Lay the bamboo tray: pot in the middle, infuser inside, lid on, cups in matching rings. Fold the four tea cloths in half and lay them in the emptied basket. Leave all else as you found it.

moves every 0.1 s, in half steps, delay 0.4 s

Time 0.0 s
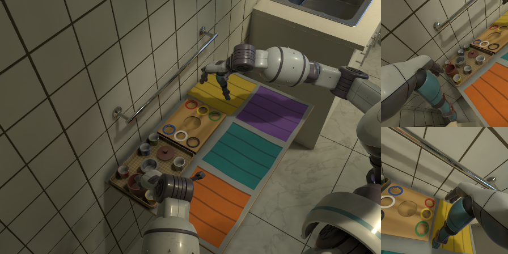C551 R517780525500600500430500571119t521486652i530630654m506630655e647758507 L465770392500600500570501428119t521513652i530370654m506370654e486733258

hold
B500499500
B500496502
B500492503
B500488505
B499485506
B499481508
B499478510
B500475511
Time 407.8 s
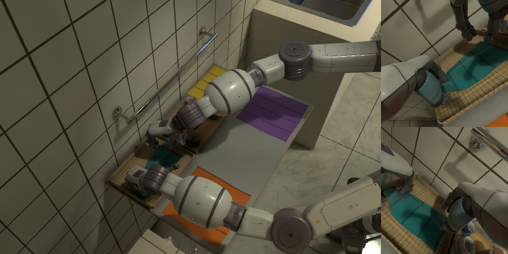C551 R460803465494600502406494534032t521531653i529584655m506584654e589731511 L444814424499600500578501437040t521472653i530412655m506412654e566764360

L500498500t500497500i500503500m500501500
Lt500499500i500501500
Lt500496500i500504500m500505500
Lt500499500i500501500m500501500
Lt500495499i500504499m500502499
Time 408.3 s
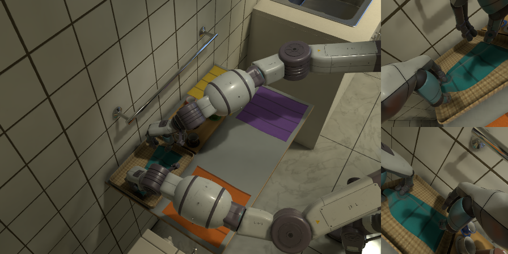C551 R460803465495600502406494534032t521531653i529584655m506584654e589731511 L444814424499600500578501437037t521471653i530413655m506413655e566764360

Lt500499500i500502500m500502500
Lm500501500
Lt500497500i500502500m500502500
Lt501492498i500505498m500503499
Lt501492498i500506498
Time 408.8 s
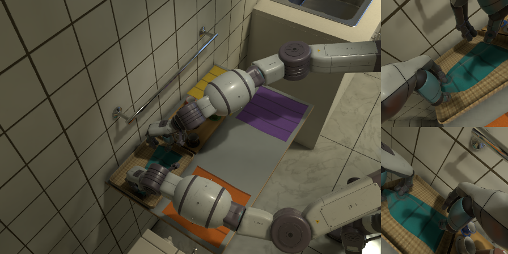C551 R460803465495600502406494534032t521531653i529584655m506584654e589731511 L444814424500600500578500437029t521466653i530417654m506416654e566764360

Li500504499m500503499
Lt500497500
Lm500501500
L498500502i500501500m500501500
Lt500498499i500502500m500502500
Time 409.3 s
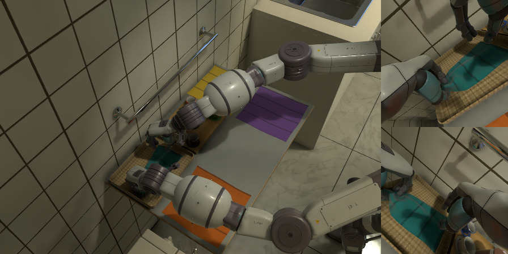C551 R460803465495600502406494534032t521531653i529584655m506584654e589731511 L444814424500600500578500437019t522460652i530422653m506419654e566764360

hold
Lt500498500i500502500
hold
Lm500501500
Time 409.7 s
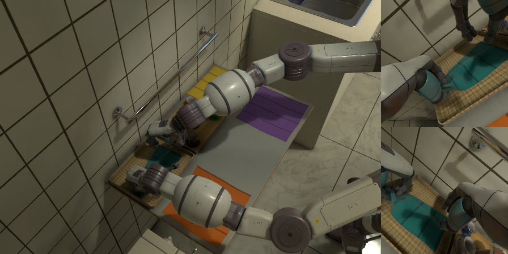C551 R460803465495600502406494534032t521531653i529584655m506584654e589731511 L443814424500600500578500437014t522457652i530424653m506421653e566764361

Lt500498500i500502500m500502500
L498500500
Li500502500m500502500
Lt499498500i500502500
Lm500502500
Lt500497499i500502499
Li500503499m500502500
